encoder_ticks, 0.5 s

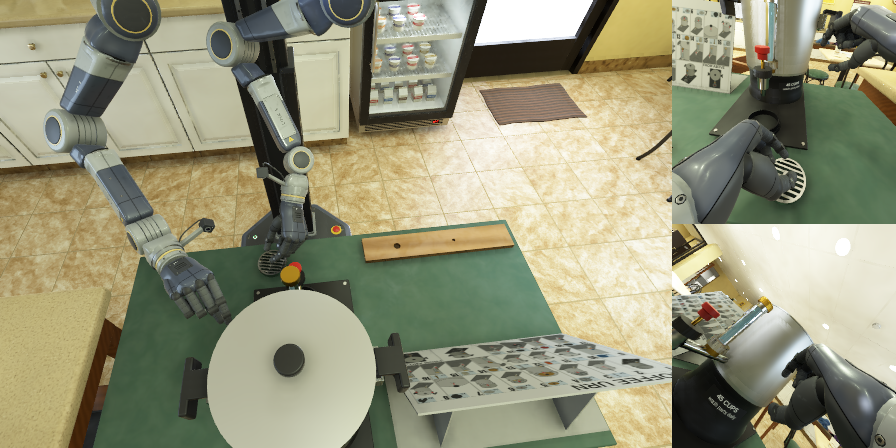R joints 62 43 -107 80 27 19 5, 570 -82 186, 68 41 -61, 40 49 77, 27, tips 15 18 124, 15 76 125, 6 43 74, -10 40 66, -22 39 60. L joints 75 -61 -31 96 -134 36 120, 357 -16 59, 28 -61 -74, -91 -41 0, 11, tips 15 -28 124, 15 -65 126, 7 -44 74, -10 -40 66, -22 -39 59. Torso joints 649. Base. Camera 830 113 807, -59 4 -81, 10 100 -2
2759,2533,826,2958,2356,2261,2105,27,15,18,124,15,76,125,6,43,74,-10,40,66,-22,39,60,2899,1352,1693,3145,529,2457,3410,11,15,-28,124,15,-65,126,7,-44,74,-10,-40,66,-22,-39,59,649,0,0,2048

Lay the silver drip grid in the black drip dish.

2759,2533,826,2958,2356,2261,2105,27,15,17,124,15,76,125,6,43,73,-10,40,66,-22,40,59,2900,1357,1694,3141,526,2462,3411,11,15,-29,124,15,-65,126,7,-44,74,-10,-41,66,-21,-39,60,649,0,0,2048
